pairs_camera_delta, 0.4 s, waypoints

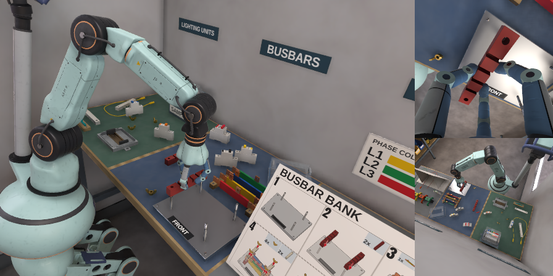R -58 133 875, -15 83 54, 66 49 -58, 32, tips 0 -20 150, 23 13 146, -23 13 147. Base. Camera 654, 9 -86 -50

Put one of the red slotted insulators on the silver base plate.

position x=-3 y=+24 z=+14 grip=-15 thumb thumb_x=+0 thumb_y=+11 thumb_z=-4 index index_x=-2 index_y=-7 index_z=-2 middle middle_x=+2 middle_y=-8 middle_z=-2
